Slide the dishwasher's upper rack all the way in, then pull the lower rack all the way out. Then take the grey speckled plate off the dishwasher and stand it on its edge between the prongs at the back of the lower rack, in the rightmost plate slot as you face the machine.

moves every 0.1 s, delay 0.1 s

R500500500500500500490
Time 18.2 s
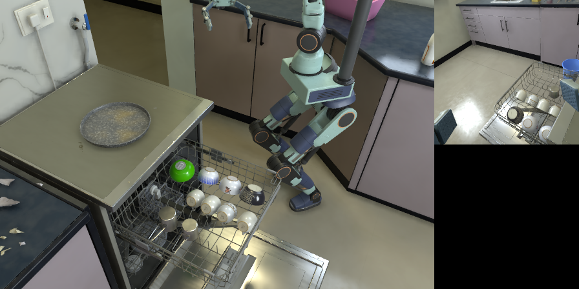C542 R515646567520546414404493474138e584589618

R499502497
R497505492501501499481
R493510483502502499500
R488516473502504499489
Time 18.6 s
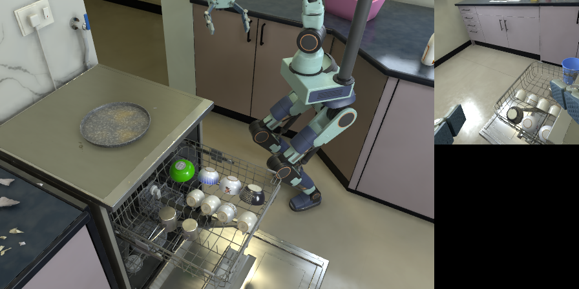C542 R513648565520547414403494475118e584589618

R485522464503505498500
R483525460504506497485
R484527457504506497500
R485527457504507497486
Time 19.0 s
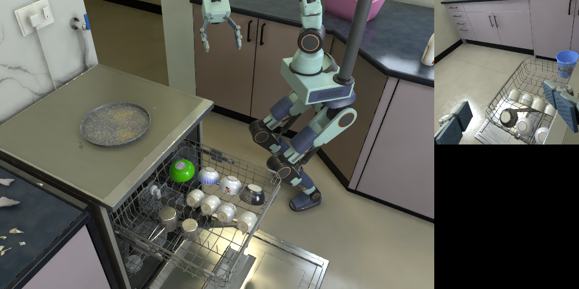C542 R507657549516550415402499481098e579590617

R487528456504507498500
R490528457505507498486
R493529457505507498500
R495530457505507498485
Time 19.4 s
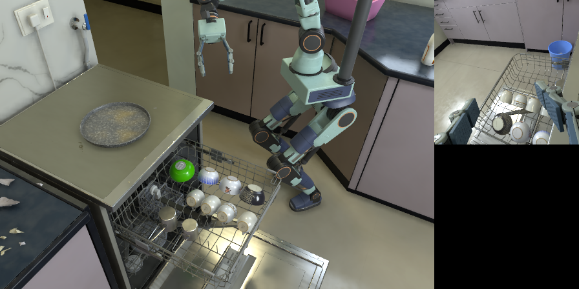C542 R502670530510555417401504490079e570593614

R498531457505507498500
R500531457505507499485
R503532458506507499500
R506533459506508499486
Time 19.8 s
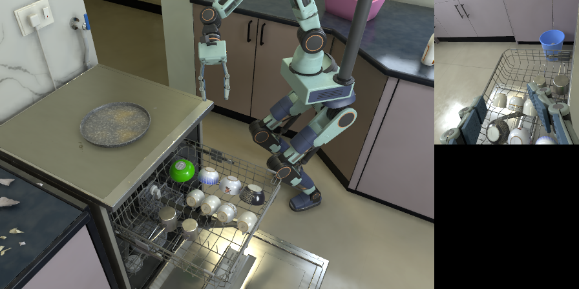C542 R501683511505561421400508500058e563596608

R508533459506508500500
R511533461506507501486
R514534462506507501500
R516534464506508501485
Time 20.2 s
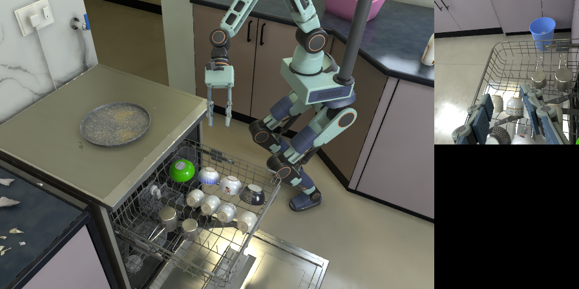C542 R505698493497568427401508511039e558600598

R519534465506508502500
R522534467506507503485
R525534469506507504500
R527533470506507505487
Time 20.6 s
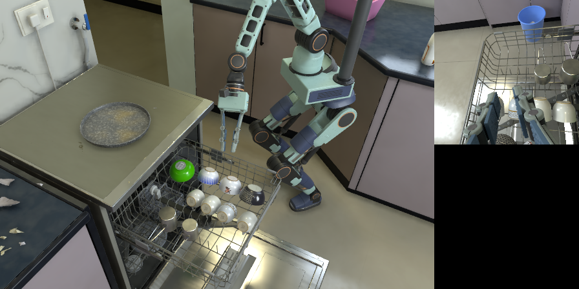C542 R514713478487574434403503522018e557605584

R530532473506508506500
R533532475506508507488
R536530478505507509500
R539527480503507510500
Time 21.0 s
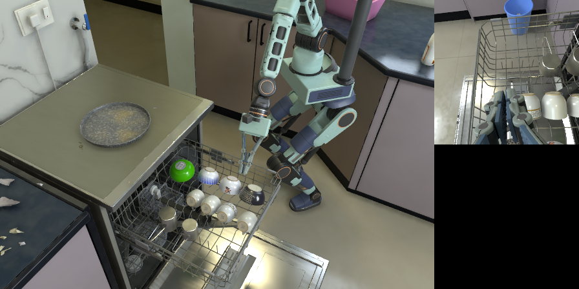C542 R527727466473577442406492533000e568609565

R542525483502507512500e541515464
R544522485502506513500e543517467
R545518488501505513500e540519472
R540514491500505513500
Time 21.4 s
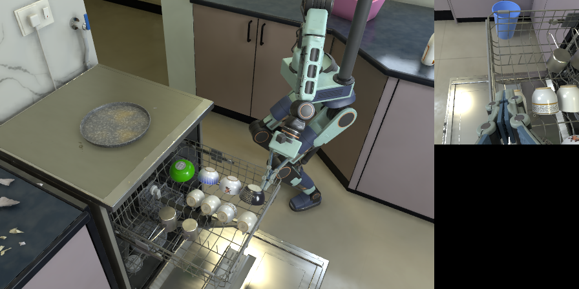C542 R546737458455572448412474541000e586616549

R533510493499504511500
R523507496499502507500
R511504498500501504500
hold
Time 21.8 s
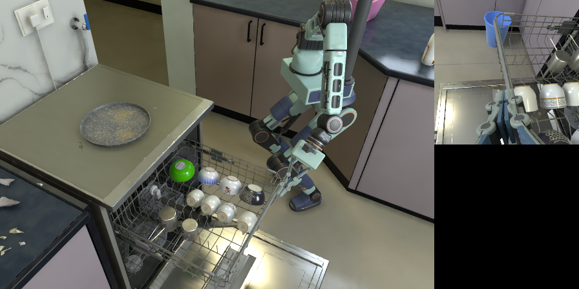C542 R558741456442564450419463545000e598623541

hold
hold
hold
R500502500
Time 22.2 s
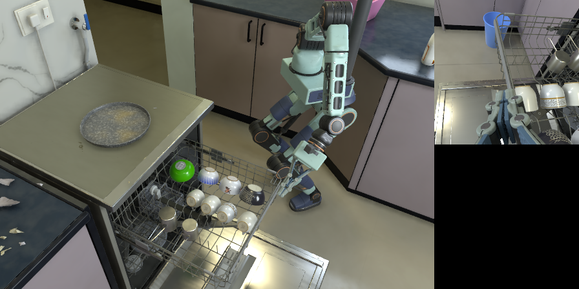C542 R559741455442564450419462545000e599624540

R500509500e500509500
R500518500e500518500
R500524500e500523499
R500525500e500524498
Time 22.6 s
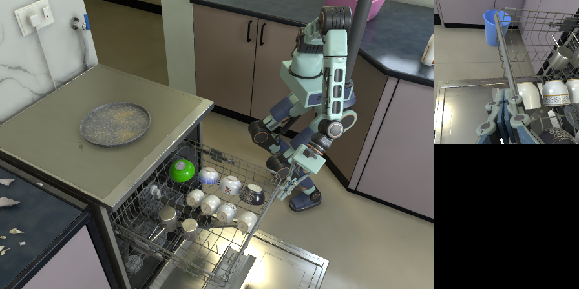C542 R559747455442564450419462545000e599628540

R500523500e500522499
R500520500e500520500
R500519500e500520500
R500517500e500518502
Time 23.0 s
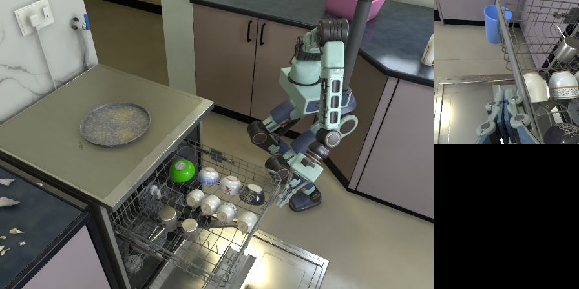C542 R559757455442564450419462545000e599638539

R500510500e500513503
hold
hold
R500501500
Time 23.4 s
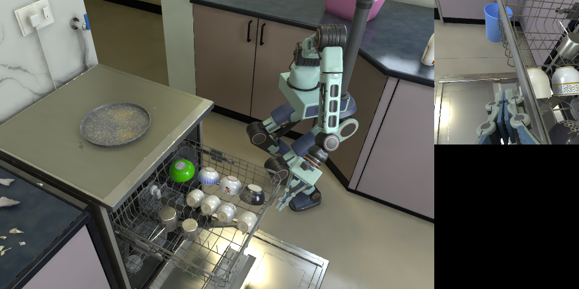C542 R559760455442564450419462545000e599643540

hold
hold
R495501503
R489501506
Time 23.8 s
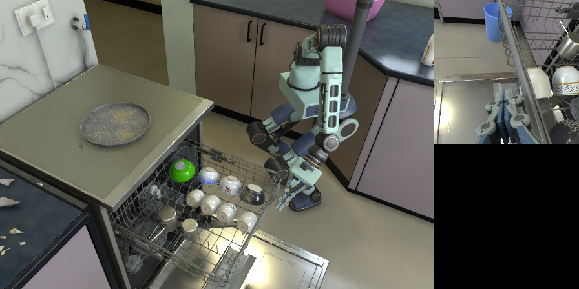C542 R559760455442564450419462545000e599643540

R484501509
R482501510
R475501514502501501500
R462502521504504503500
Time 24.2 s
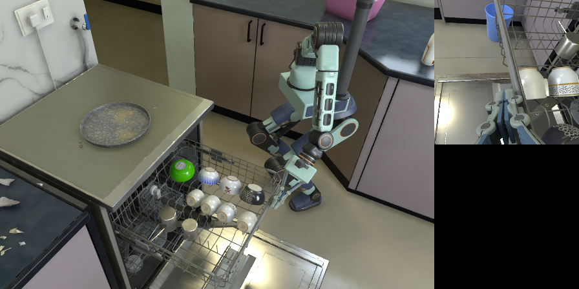C542 R555761458444565448418463544000e596642541

R450502527505505505500
R445502530506504505500
R442502532507505505500
R441501533507505506500e487501502
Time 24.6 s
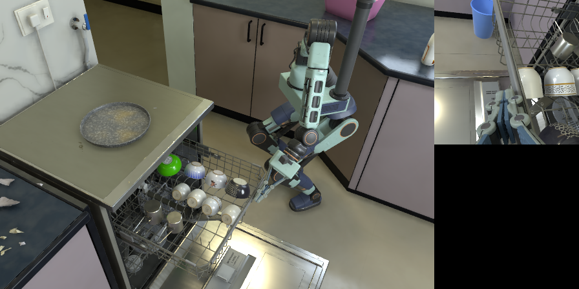C542 R538761467440565454421457543000e591640543

R441501533508505506500
R441501533508505506500
R441501533507505506500
R441500533507504506500
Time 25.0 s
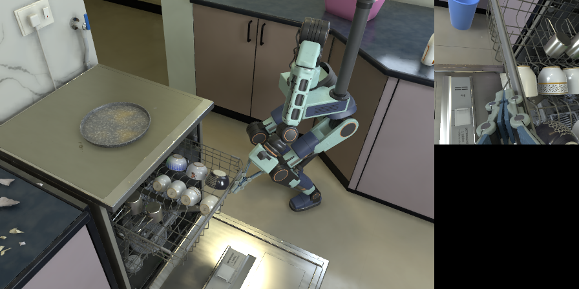C542 R518761478434565463425448542000e585640545

R442500533507504506500
R441500533507505506500
R441499534508505506500
R442499533507505506500e486511497
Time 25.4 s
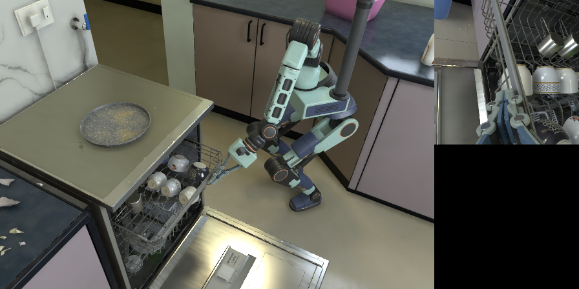C542 R498762489429564471430440539000e577642546

R442499533507505507500
R443498533507504507500
R446498532507504506500
R451498529506504505500
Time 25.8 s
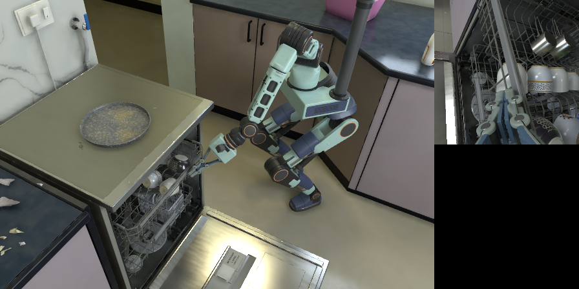C542 R478762499424562479435433535000e571646545

R461497524504503505500
R471497518503503504500
R478497515
R480497514
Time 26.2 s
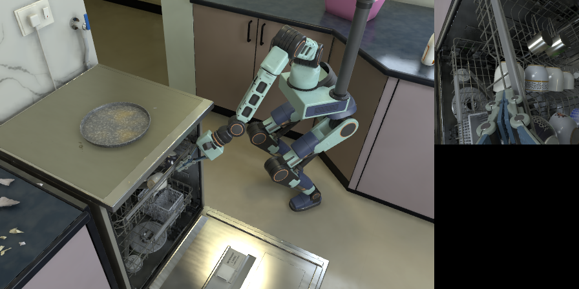C542 R466762506422560484438429534000e566649545

R480496514
R480496514
R480496514
R482496513
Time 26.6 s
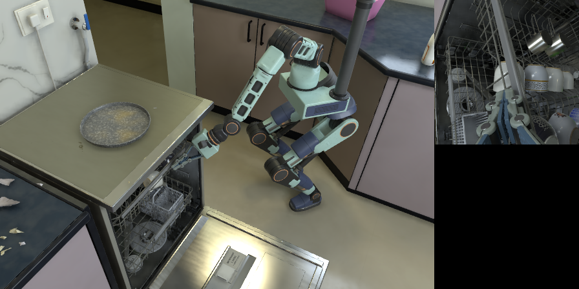C542 R462762508422560484438429533000e563650547

R483496512
hold
hold
R484497512501502503510
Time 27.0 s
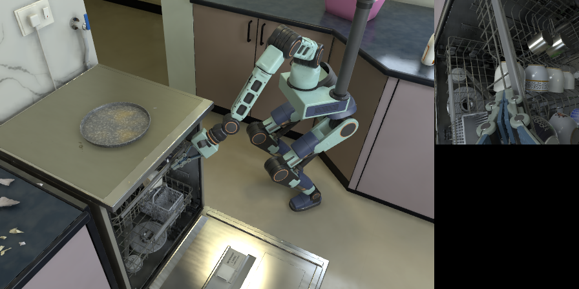C542 R462762508422561483437429533000e562650547

R488497509501502503509
R494498505501502503517
R508506495500502501500
R521515486498500499514
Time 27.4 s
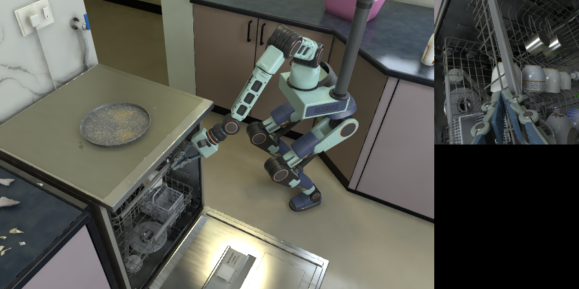C542 R462762508421559484439428534013e562650547

R522529482495498496500e496513494
R513542487492497494510
R506551492490496492500
R500551495489496492511
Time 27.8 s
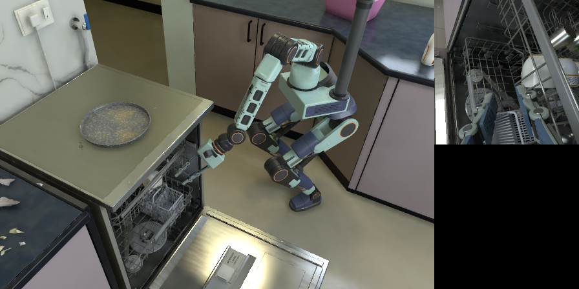C542 R469777502426563477434436538034e559656545

R497551497489496492500
R495550497490496493505
R491550498492497494500e463544520
R487550498493498495500e471548517
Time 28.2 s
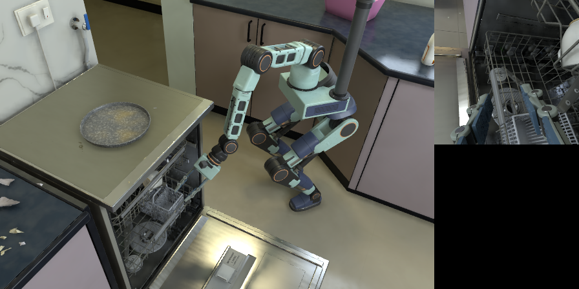C542 R468799501434566464425449543044e540671554

R484550499495498497500
R481549500
R480545500499499499500
R479543500
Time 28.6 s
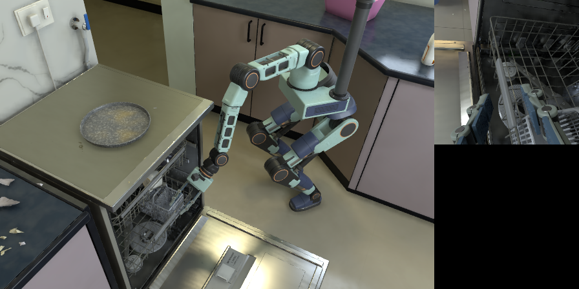C542 R461821500438567459422455544044e530693559

R481534498
R483528496
R483523494
R483520493
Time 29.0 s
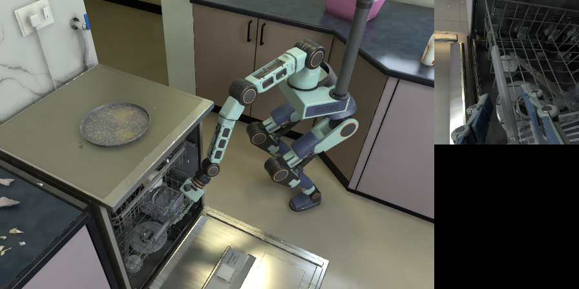C542 R453836499439567459422455544044e530713562

R486515493
R490510495
R495505497
hold
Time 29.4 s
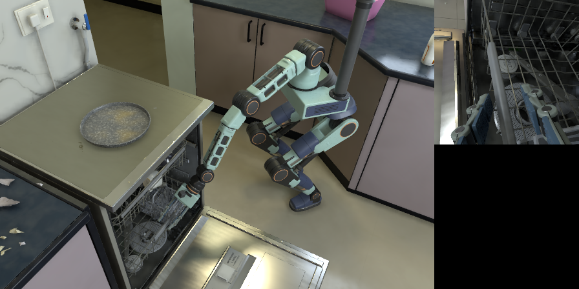C542 R448842496439567459422455543044e534727563

hold
R500500499500501500460
R500500499500501500460
R500500500500500500460
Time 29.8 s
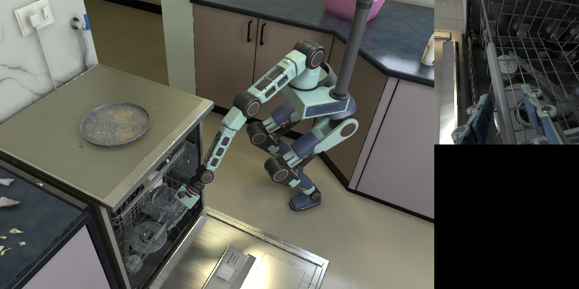C542 R448842496438567459422455544040e535728562

R500500501500500500465
hold
hold
hold
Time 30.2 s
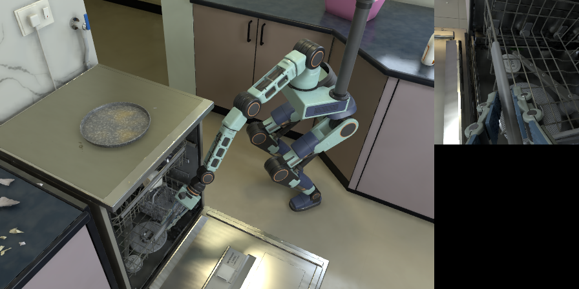C542 R449842495439568459421456543019e535729562

hold
R501496500
R509496496500501501500
R524496488499500500500
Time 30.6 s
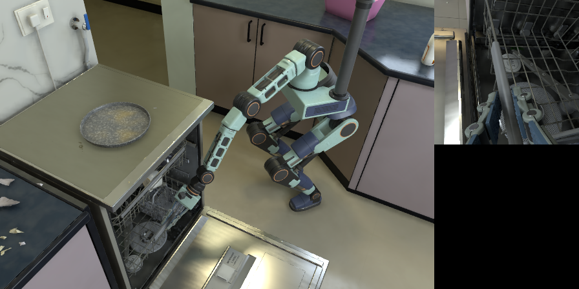C542 R449842495440568459421457544019e535728562

R541496478498499499500e507480480
R554496471498499498500e513477473
R555496469497499497500e515479475
R556496468497499497500e516482477
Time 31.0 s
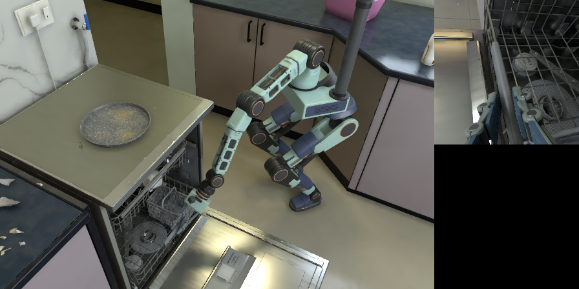C542 R463842488442569458420460545019e538722556

R557497468497499497500
R557497467497499497500
R557497467497499497500
R558497466497499496500
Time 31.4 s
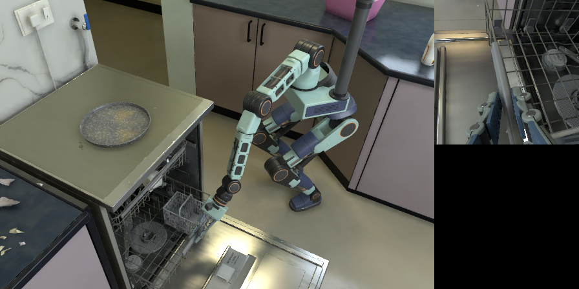C542 R483842476445571455418466546018e544717548

R559497466497499496500e527492478
R558497466497499497500e529495478
R559497466497499497500
R558497466497499496500
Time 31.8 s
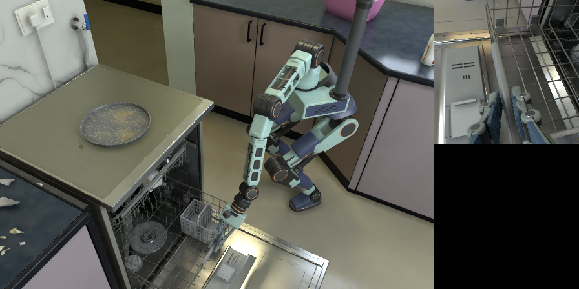C542 R504842465450573453416473548016e553715540

R558497466497499496500
R559497465497499497500
R560497464497499497500
R558497465497499497500
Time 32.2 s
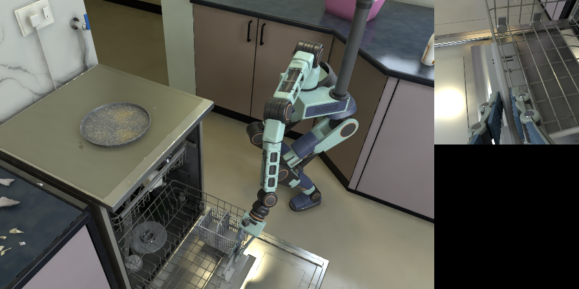C542 R525842453454574451415479548015e562715534

R558497465497499496500
R558497465497499496500e536509489
R556497466497499497500
R550497469497499498500
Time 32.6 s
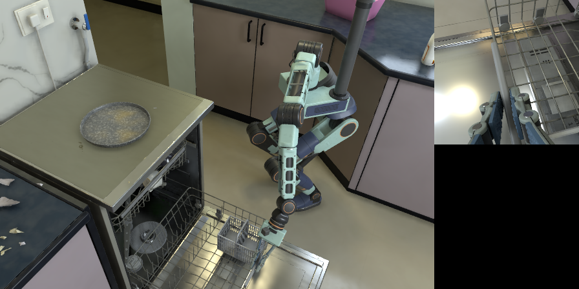C542 R546842442459575449414486549013e574717530

R542497473497499498500
R531497479
R523497483
R518497486
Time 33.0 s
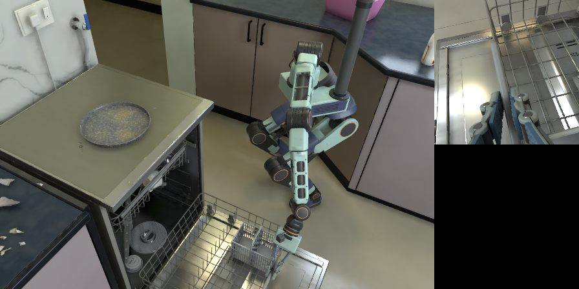C542 R559842434461575447413490549012e583721528

R518497486
R517497487
R515497488
R512497489
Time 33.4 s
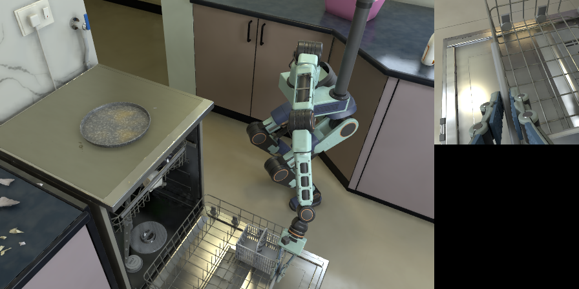C542 R563842432461575447413490549012e586724528

R509497491499500501500
hold
hold
R503498496499500501510
R500499499499500501532
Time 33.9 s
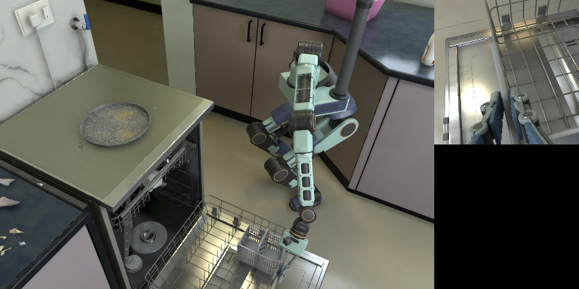C542 R564842431462575447413491549012e587725529

R500500500
R499501502
hold
hold
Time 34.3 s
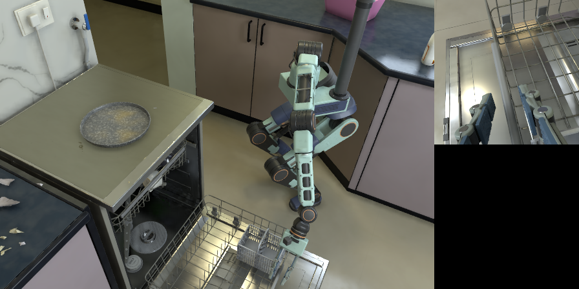C542 R564842431461575446413491549044e587724528

hold
R500499500
R502495503
R505488507
R506477514
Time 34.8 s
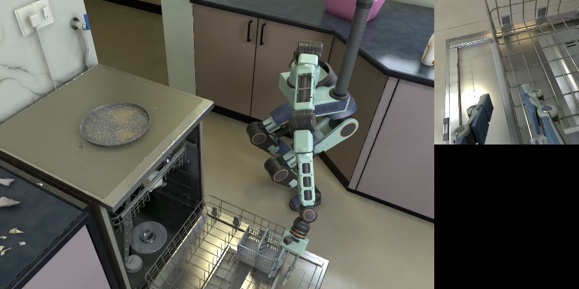C542 R565841432461575446413490549044e587723528

R505466519501500501500
R494458519
R482456516501501501497
R474455514501501502500e484451504
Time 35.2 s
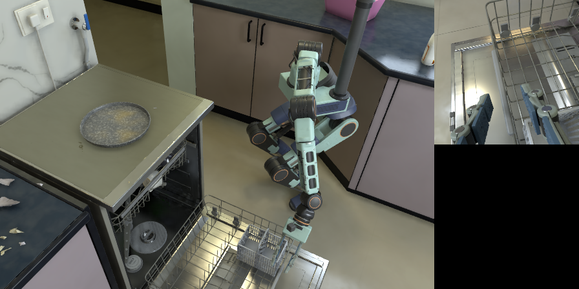C542 R565827439460574446413489549044e582702525

R473455513501501502500e487452507
R471454512501501502500e486454510
R470455512501501502500e487457512
R471456512501501502500e490458514
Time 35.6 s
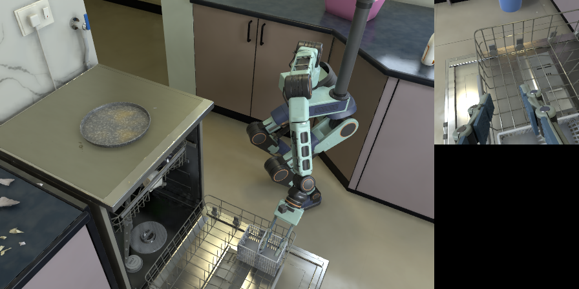C542 R554807445458573447414487550041e575681528

R472456512501501502497
R471455512501502502500
R471455512501502502497
R472456512501501502500
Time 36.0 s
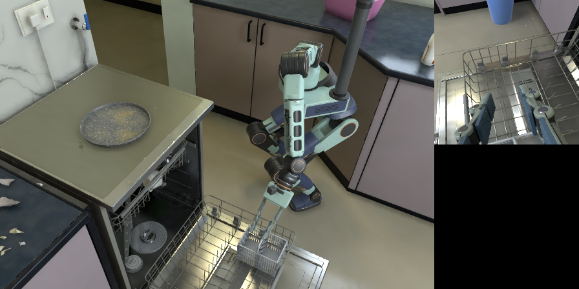C542 R541787450455572448416484551038e571663535

R472456511500501502500
R471455511500501502500
R471456512501501503497e506469519
R471455512e509470519
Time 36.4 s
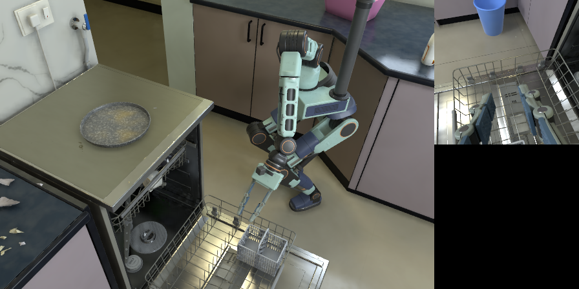C542 R529768455452571449417482552037e569648545

R472455511501501502500e508472520
R472456512501502502500
R473457512500502502500
R471454512500501503500
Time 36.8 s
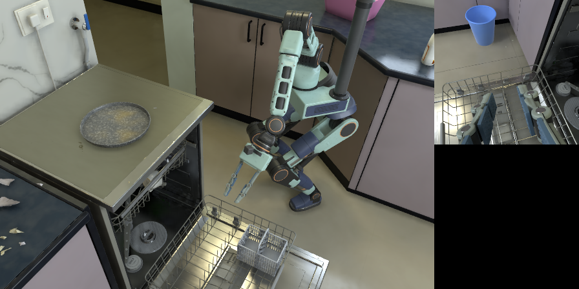C542 R516748461449571451418479554034e572636553

R471456512501501502496
R471455511501501502500
R472456511500501502495
R469457512500501502500
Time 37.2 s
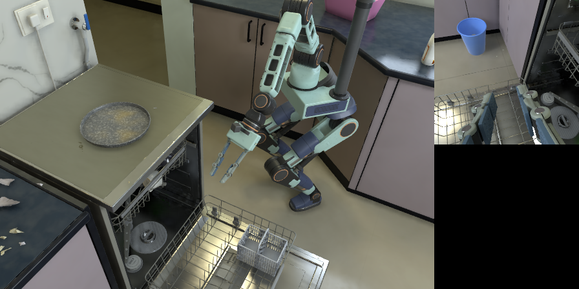C542 R504728466446569452420476555030e572627564

R466459514501501502500
R463463515501501502500
R461466515500500502500
R457471517500500502497
